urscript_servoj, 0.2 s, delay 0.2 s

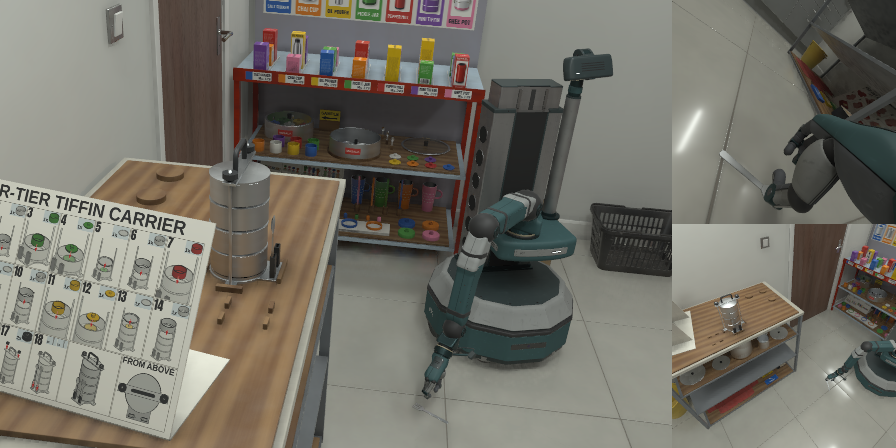R joints 50 78 91 -30 0, 440 -424 76, 4 -5 -100, 64 -76 7, 15, tips 17 26 106, 17 68 108, 6 43 74. Torso joints 102. Base. Camera 2172 -1221 1620, -87 21 -45, 21 98 6
servoj([0.8669, 1.3678, 1.5885, -0.5281, 0.0021])
rq_move(216)
set_thumb([0.017, 0.026, 0.106])
set_index([0.017, 0.068, 0.108])
set_middle([0.006, 0.043, 0.074])
set_torso([0.102])
set_base([0.000, 0.000, 0.0000])

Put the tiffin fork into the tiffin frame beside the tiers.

servoj([0.8674, 1.5212, 1.4324, -0.5256, -0.0049])
set_base([0.000, 0.000, 0.0001])
